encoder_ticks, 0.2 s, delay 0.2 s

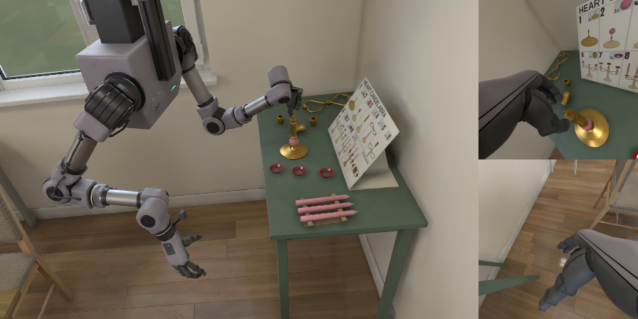R joints -46 12 132 0 -60 100, 242 -297 70, 36 55 -75, 26 -84 -48, 96, tips 15 -12 123, 26 105 124, 5 106 125, -16 106 122, -40 102 103. L joints 13 1 111 -37 -110 60, 434 375 216, -1 0 -100, -22 -98 0, 40, tips 15 -19 124, 23 -74 126, 5 -75 125, -11 -40 66, -27 -38 59. Torso joints 520. Base. Camera 661 -943 1033, -28 73 -62, 96 27 -10
1525,2182,3550,2048,1364,3186,96,15,-12,123,26,105,124,5,106,125,-16,106,122,-40,102,103,2193,2059,3308,1622,796,2727,40,15,-19,124,23,-74,126,5,-75,125,-11,-40,66,-27,-38,59,520,0,0,2048

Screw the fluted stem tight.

1525,2183,3550,2048,1365,3186,96,15,-12,123,26,105,124,5,106,125,-16,106,122,-40,102,103,2153,2054,3285,1628,858,2765,31,15,-23,124,23,-70,125,5,-71,125,-11,-40,66,-27,-38,59,520,0,0,2048
